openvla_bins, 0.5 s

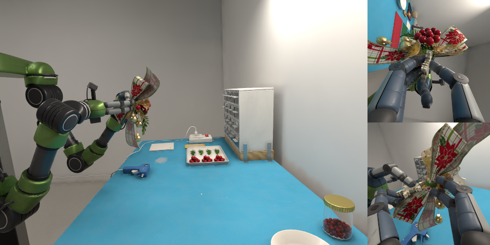R -201 -63 721, 79 -16 60, 62 14 -77, 90, tips 0 -93 135, 12 21 150, -12 6 147. L -213 -68 765, 41 18 -90, 4 -98 -18, 0, tips 0 7 144, 12 -10 147, -12 -11 147. Camera 364, -6 -98 -17

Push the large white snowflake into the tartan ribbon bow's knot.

128 128 128 128 128 128 180 128 128 128 128 128 128 128 128 128 128 128 128 128 128 128 0 128 128 128 128 128 128 128 128 128
